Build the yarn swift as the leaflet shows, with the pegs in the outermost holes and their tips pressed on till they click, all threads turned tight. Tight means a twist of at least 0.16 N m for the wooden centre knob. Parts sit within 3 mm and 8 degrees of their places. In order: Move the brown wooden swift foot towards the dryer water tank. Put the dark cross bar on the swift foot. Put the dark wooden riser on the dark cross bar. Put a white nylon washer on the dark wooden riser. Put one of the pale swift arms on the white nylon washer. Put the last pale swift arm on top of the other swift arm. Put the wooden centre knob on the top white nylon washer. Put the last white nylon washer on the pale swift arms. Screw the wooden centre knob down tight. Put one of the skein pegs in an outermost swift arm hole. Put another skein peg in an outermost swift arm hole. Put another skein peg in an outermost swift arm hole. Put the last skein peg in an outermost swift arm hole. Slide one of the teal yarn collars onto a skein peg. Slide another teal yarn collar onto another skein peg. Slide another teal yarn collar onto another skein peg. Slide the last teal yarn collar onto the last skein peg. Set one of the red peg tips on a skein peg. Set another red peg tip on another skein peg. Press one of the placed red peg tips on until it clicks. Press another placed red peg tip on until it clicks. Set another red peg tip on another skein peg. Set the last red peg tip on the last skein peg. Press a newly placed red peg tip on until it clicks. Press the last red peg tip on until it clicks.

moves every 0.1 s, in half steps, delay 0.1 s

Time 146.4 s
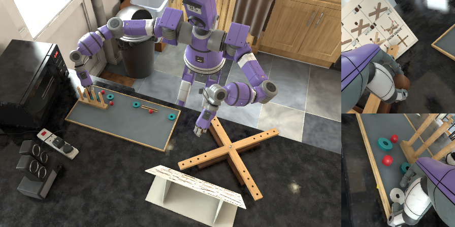C555 R381835524500600500545500411023t516521606i516573607m506543574r490540566e423769587 L540803435500600500550500586027t516474624i524431625m506433625r490457555e622777475

Rt501504501i501495500
hold
Ri501495500
Rt500503500i500495500
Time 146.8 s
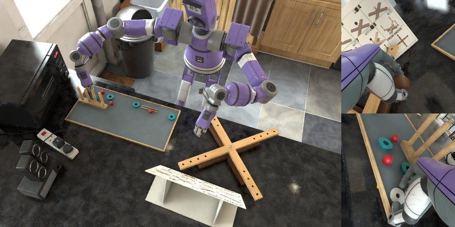C555 R381835524500600500545500411018t517523606i517569607m506543574r490540566e423769587 L540803435500600500550500586027t516474624i524431625m506433625r490457555e622777475

Rt500503500i500495500
Rt500499500i500499500
Rt500501499i500498498m500500499r500500499
Rt500504499i501496498m500500497r500500497
hold
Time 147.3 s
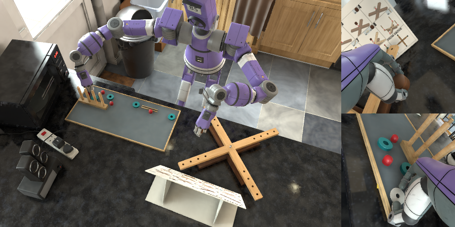C555 R381835524500600500545500411017t517523606i517567608m506543574r490540566e423769587 L540803435500600500550500586027t516474624i524431625m506433625r490457555e622777475

Rt500504499i501495499m500500497r500500497
Ri501494498m500500497r500500497
Rm500500497
Rm500500497r500500497
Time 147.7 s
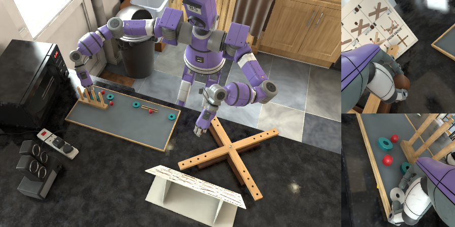C555 R381835524500600500545500411016t517524607i517568608m506543569r490541561e423769587 L540803435500600500550500586027t516474624i524431625m506433625r490457555e622777475

R502504499
R504504495m500500497r500501497
R504504492
R504502492m500500497r500501498
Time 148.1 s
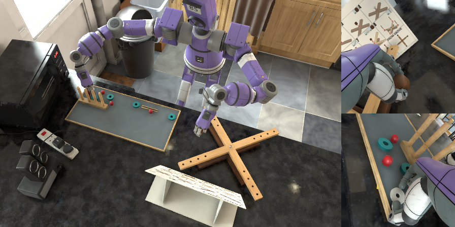C555 R381835524500600500545500411016t517524607i517568608m506543566r490541558e423769587 L540803435500600500550500586027t516474624i524431625m506433625r490457555e622777475

R504502495t500502499i500497499m500500499r500499500
Rt500500499i500500501m500500502r500499501
Rt500499500i500501500
Rt500498500i500502500r500500501
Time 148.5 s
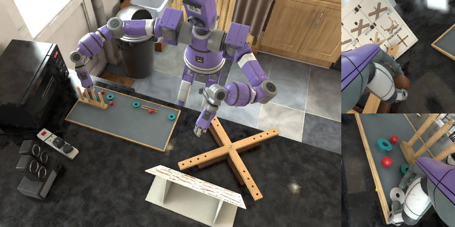C555 R382835523500600500545500411017t517524606i517568608m506543566r490541558e423769586 L540803435500600500550500586027t516474624i524431625m506433625r490457555e622777475

Rt500497500i500503500
Rt500499500i500499500m500500503r500500503
Rt500505500i500495500m500500507r500500508
Rt500505500
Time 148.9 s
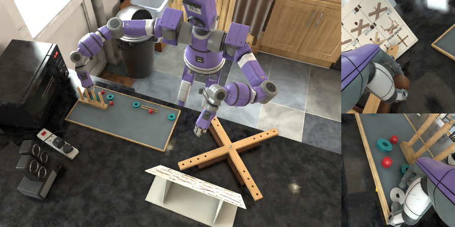C555 R382835523500600500545500411019t517522606i517569608m506543569r490541560e423769586 L540803434500600500550500586027t516474624i524431625m506433625r490457555e622777475

Ri500495500
Rt500502499i500498499r500500501
Rt500504498i501496498m500500498r500500497
Rm500500497
Ri501495498m500500497r500500497
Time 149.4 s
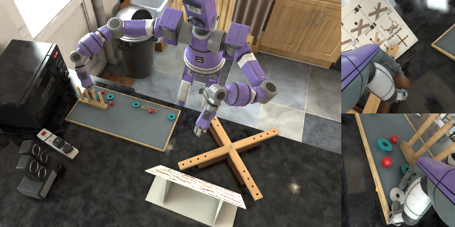C555 R382835523500600500545500411016t517524607i517568608m506543573r490541565e423769587 L540803435500600500550500586027t516474624i524431625m506433625r490457555e622777475

Rm500500497r500500497
hold
Rm500500497r500500497
hold
R500496500m500500497r500501497 L482488498500498500500
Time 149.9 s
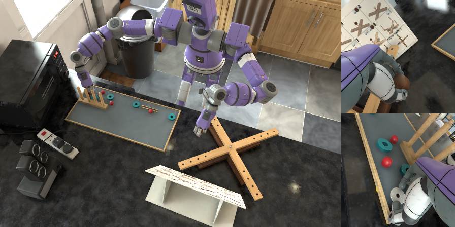C555 R382835523500600500545500411016t517524607i517568608m506543569r490541561e423769587 L540803435500600500550500586027t516474624i524431625m506433625r490457555e622777475

R502488499 L454468494500494500500
R511476502m500500497r500501497 L454468494500494500500
R526464506500502500500 L477484499
R552458514500506500500 L497498502
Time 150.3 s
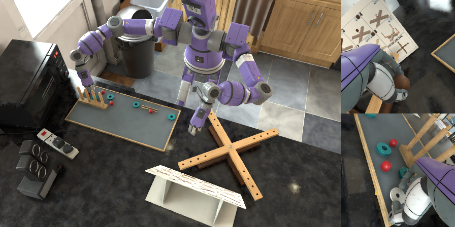C555 R383831523500600500545500411016t517524607i517568608m506543565r490542557e423767589 L532798433500600500547500588027t516474624i524431625m506433625r490457555e614775472

R577458518500506500500m500501498r500501499
R591462520500508500500
R594468521499508498500e530484579 L500500500
R589474507499508498500e526492560 Le502494499
